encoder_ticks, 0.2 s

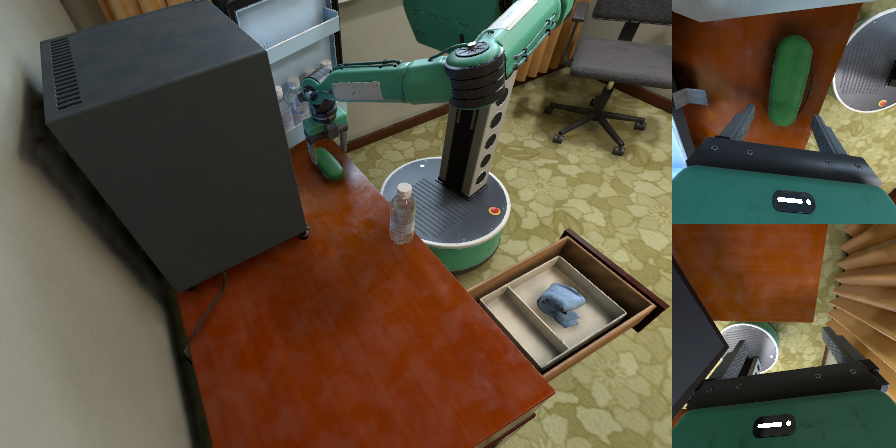R joints 77 79 -69 117 91 -98 38, 471 -431 988, 0 0 -100, 0 -100 0, 110. L joints 88 16 -104 89 88 -75 -26, 582 2 837, 0 -1 -100, -99 17 0, 84. Torso joints 601. Base. Camera 1049 725 1498, -36 -56 -75, -78 62 -9
2923,2944,1260,3379,3086,932,2478,110,3044,2233,868,3064,3049,1194,1750,84,601,0,0,2048

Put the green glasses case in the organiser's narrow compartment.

2923,2944,1260,3379,3086,932,2478,110,3019,2239,856,3061,3020,1215,1745,84,601,0,0,2048
